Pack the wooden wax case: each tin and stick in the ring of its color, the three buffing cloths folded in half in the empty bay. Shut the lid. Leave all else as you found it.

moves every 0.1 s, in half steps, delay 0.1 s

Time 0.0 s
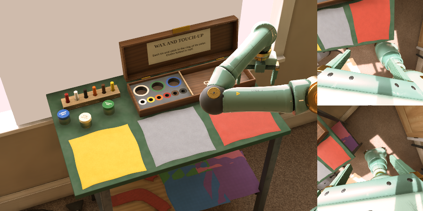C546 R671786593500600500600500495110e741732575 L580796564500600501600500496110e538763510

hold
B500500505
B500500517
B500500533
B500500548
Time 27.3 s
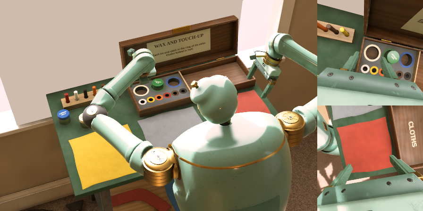C546 R591839602468594488466500594110e667817578 L469846617486591540594499535066e435815539

L416500441e452516428
L416502441
L416502443
L417500444499500502505
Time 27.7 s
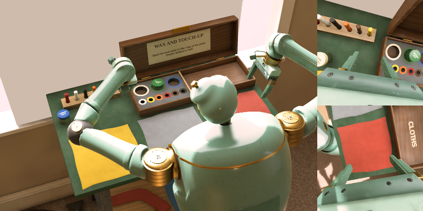C546 R591839602468594488466500594110e667817578 L450846604486591540594499535066e424818523

L416500443
L417500444
L419500444498498499500
L422500447
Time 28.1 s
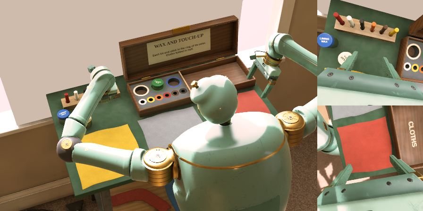C546 R591839602468594488466500594110e667817578 L431846592485591540594500534071e417820505

L438510457500500500500
L457522469
L478534484
L494542494
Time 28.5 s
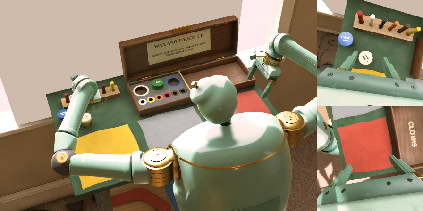C546 R591839602468594488466500594110e667817578 L418849583486591540594500535071e416821493

L501540498
L501532498
L501526498
L501520498
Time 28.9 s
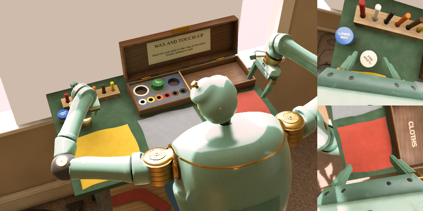C546 R591839602468594488466500594110e667817578 L417858582485591539594500535071e416823491

L501510498
hold
hold
L500498500500500500470
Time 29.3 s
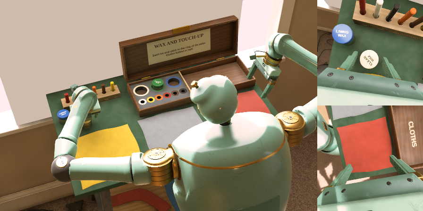C546 R591839602468594488466500594110e667817578 L417860582485591539594500535071e416824490

hold
hold
hold
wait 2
L501488498
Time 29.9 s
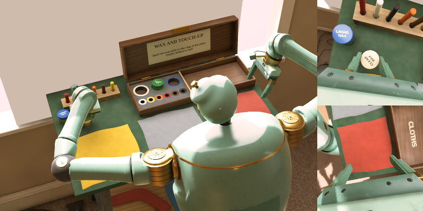C546 R591839602468594488466500594110e667817578 L416860582485591539594500535049e416824490

L501474498
L500460500
L502450501
L508444507
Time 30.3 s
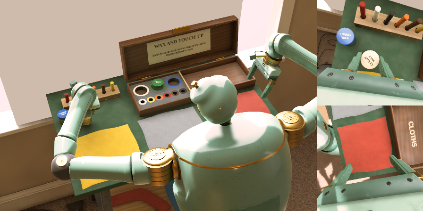C546 R591839602468594488466500594110e667817578 L417854582485591539594500535049e415822491

L518448514
L534460526
L551474538
L567488551
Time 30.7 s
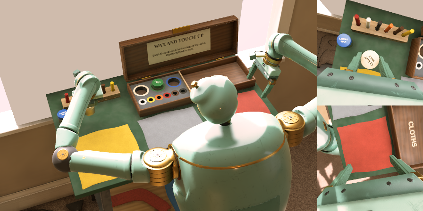C546 R591839602468594488466500594110e667817578 L422844587486591539594500535049e416820497

L576494558
L579498560
L581498560
L581498560
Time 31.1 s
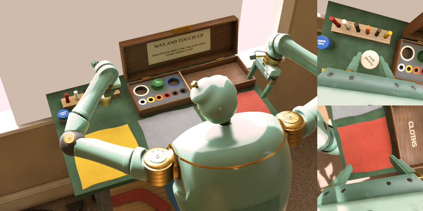C546 R591839602468594488466500594110e667817578 L439844600486591539594500535049e420819513

L579498560
L579498560
L580498558
L575498554
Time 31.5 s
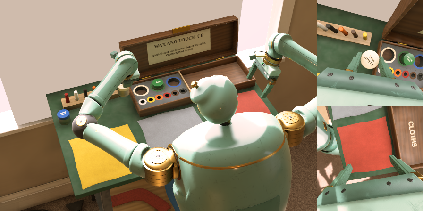C546 R591839602468594488466500594110e667817578 L457844613486591539594500535049e428817531

L564500548
L549506537
L536512526
L520520515
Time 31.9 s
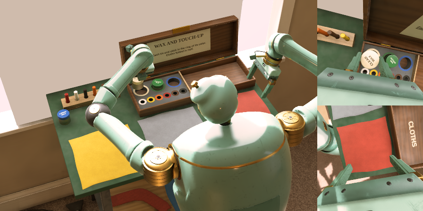C546 R591839602468594488466500594110e667817578 L470845623486591539594500535049e439815543

L513526506
L506524502502500501500
L503518499
L499510497
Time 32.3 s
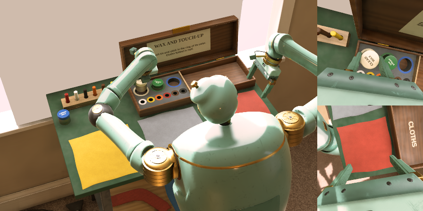C546 R591839602468594488466500594110e667817578 L472850625485591539594500535049e441818545

hold
hold
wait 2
L500504500
L500510500
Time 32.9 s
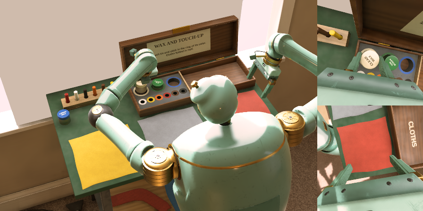C546 R591839602468594488466500594110e667817578 L472851625485591539594500535049e441819545

L501514498
L501516498
L501516498
L501514498
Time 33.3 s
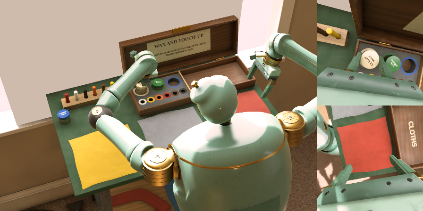C546 R591839602468594488466500594110e667817578 L472855625485591539594500535049e441821545

L501512498
L501510498
L499506497
hold
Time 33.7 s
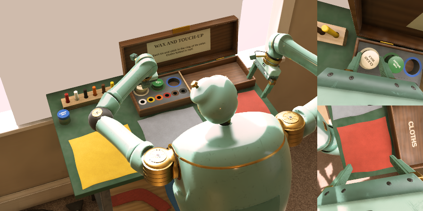C546 R591839602468594488466500594110e667817578 L472858625485591539594500535049e440823545

hold
hold
L502498501500500500514
L502498501500500500505
L501498498
